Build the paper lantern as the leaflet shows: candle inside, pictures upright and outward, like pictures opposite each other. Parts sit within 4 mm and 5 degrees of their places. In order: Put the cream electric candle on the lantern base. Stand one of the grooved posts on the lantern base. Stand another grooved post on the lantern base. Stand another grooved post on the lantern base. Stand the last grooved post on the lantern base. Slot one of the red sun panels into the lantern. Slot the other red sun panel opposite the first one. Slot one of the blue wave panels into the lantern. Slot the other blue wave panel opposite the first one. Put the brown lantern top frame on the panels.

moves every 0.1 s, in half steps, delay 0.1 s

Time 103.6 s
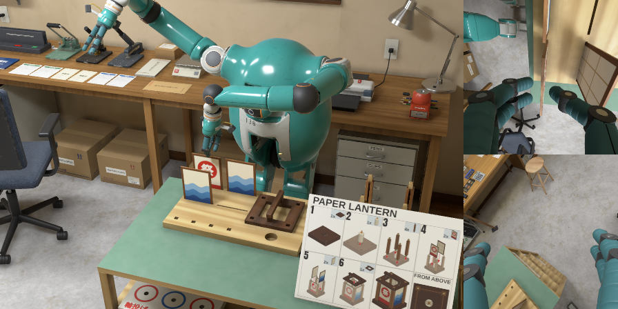C530 R376673726449575459468528590126t500425646i512574647m488574647e417668813 L474758696490598518463513408020t500520645i512482646m488482646e550693661

L499538502t500496500i500503500m500503500
L500532500t500498500i500501500m500502500
L500524500t500492497i500506498m500507498
L500514500t500498500i500501500m500502500
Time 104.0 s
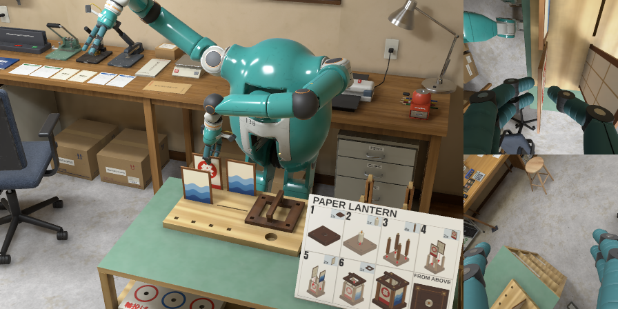C530 R376673726449575459468528590126t500425646i512574647m488574647e417668813 L474766696489598518463513408016t500517645i512484646m488484646e550698661

Lt500492497i500506498m500506498
Lt500500501i500500501m500501500
Lt500495498i500505499m500505498
Lt500500502i500501501m500502501
Lt500499502i500502501
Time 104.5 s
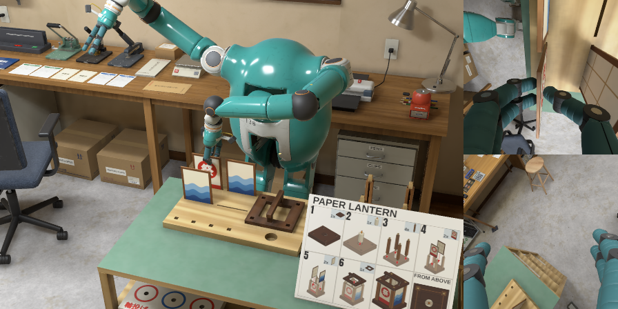C530 R376673726449575459468528590126t500425646i512574647m488574647e417668813 L474767696490598518463513408005t500511643i512489645m488490645e550699661

Lt500500502i500502501m500501502
Lt500497501i500503501m500503501
Lt500495500i500504500m500504500
Lt500499500i500505500m500505500
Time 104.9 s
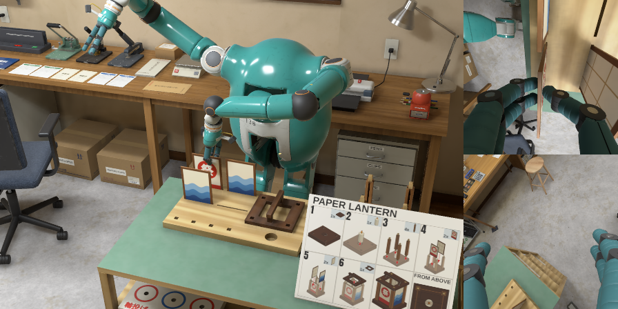C530 R376673726449575459468528591126t500425646i512574647m488574647e417668813 L474767696489598518463513408002t500510646i512491647m488491647e550699661

Lt500496498i500503498m500504498
Lt500489494i500508496m500509496
Lt500481490i500512494m500513493
Lt500481490i500513494m500514493
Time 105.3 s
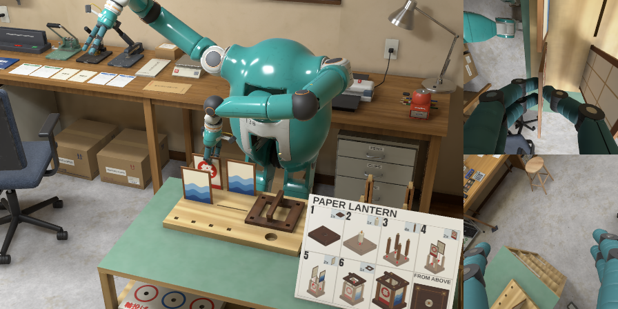C530 R376673726449575459468527591126t500425646i512574647m488574647e417668813 L474767696489598518463513408000t500509645i512492646m488493647e550699661

L500492500
L500486500i500513494
L500478500
L500474500
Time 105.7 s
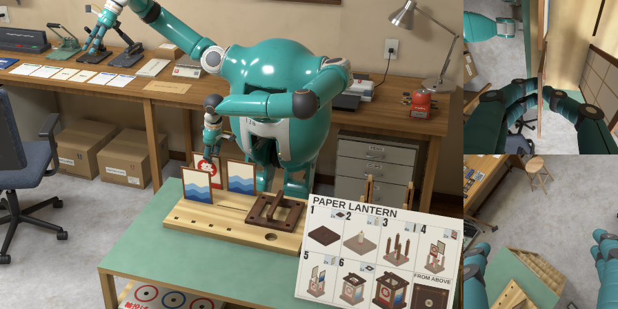C530 R376673726449575459468528590126t500425646i512574647m488574647e417668813 L474765696489598518463513408000t500508645i512492646m488493646e550698661

L501470498
L499470497
L498470499
L500474500
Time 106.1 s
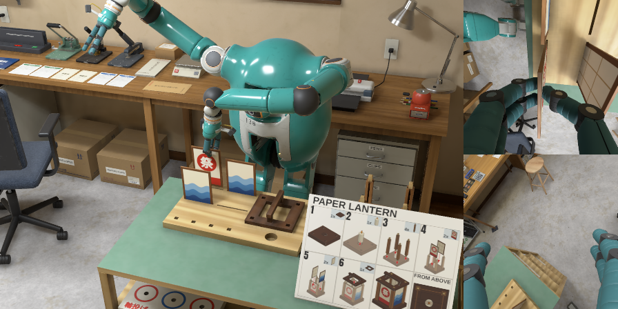C530 R376673726449575459468528590126t500425646i512574647m488574647e417668813 L474758696489598518463513408000t500508645i512492646m488493646e551695661

L500484500
hold
hold
hold
L497478494500510500500
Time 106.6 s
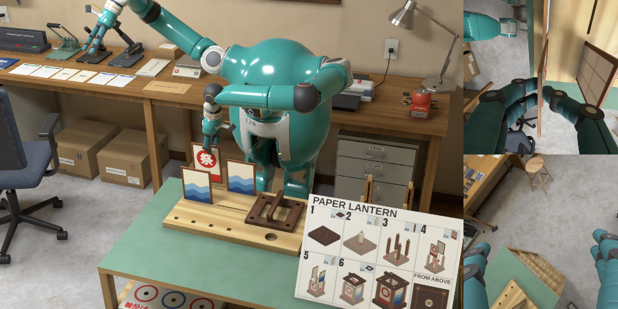C530 R376673726449575459468528591126t500425646i512574647m488574647e417668813 L474755696489598518463513408000t500508645i512492646m488493646e551693661

L494458485500520500500
L492448473500528500500
L493448462498532499500
L502446451498534499500
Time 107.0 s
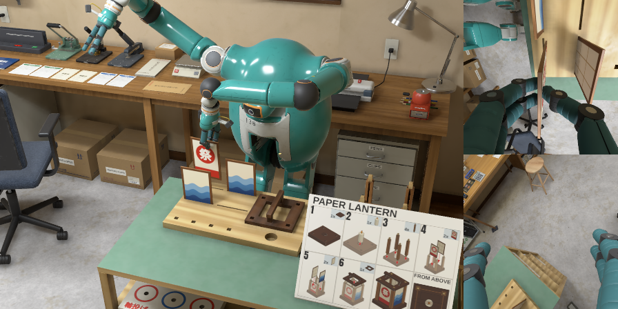C530 R376673727449575459468528590126t500425646i512574647m488574647e417668813 L473748693492598520452513414000t500508645i512492646m488493646e550690662

L513450443500536500500
L524456440500536500500
L533460440500538500500
L541462442499538502500
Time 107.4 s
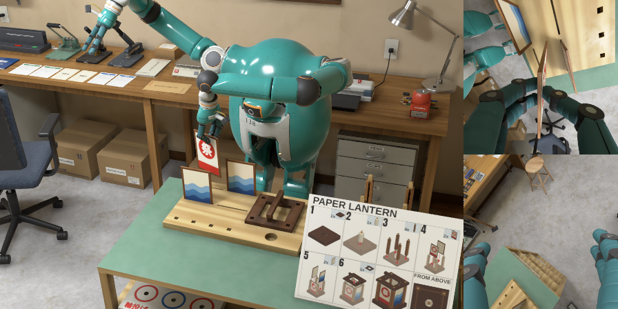C530 R376673726449575459468528591126t500425646i512574647m488574647e417668813 L476737681497598521430513429000t500508645i512492646m488493646e551687662

L547466448499538502500
L552468451500538500500
L556472453500536500500
L556474456500536500500
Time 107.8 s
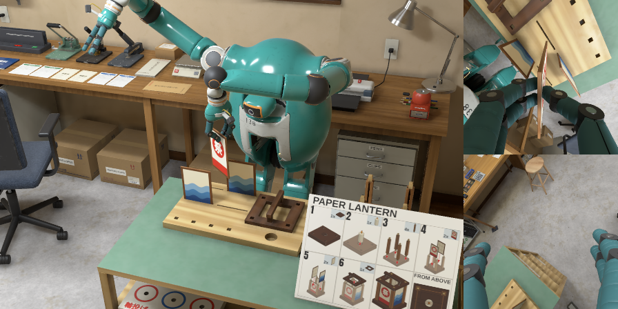C530 R376673726449575459468528590126t500425646i512574647m488574647e417668813 L486729669502598520413512452000t500508645i512492646m488493646e558685659

L560474458500538500500e541478493
L561476460500538500500e547464498
L561476463500538500500e547460501
L564478467500538500500e547468501
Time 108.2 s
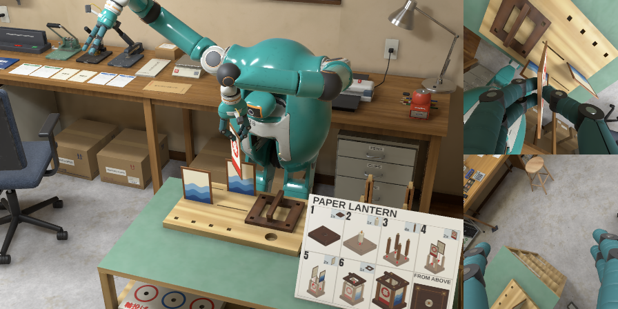C530 R376673726449575459468528590126t500425646i512574647m488574647e417668813 L499724660507598519403511478000t500508645i512492646m488493646e568680658

L566480468500538500500e549470502
L565480469500536500500e551472503
L566482472500536500500e550474505
L567482473500538500500e552474508
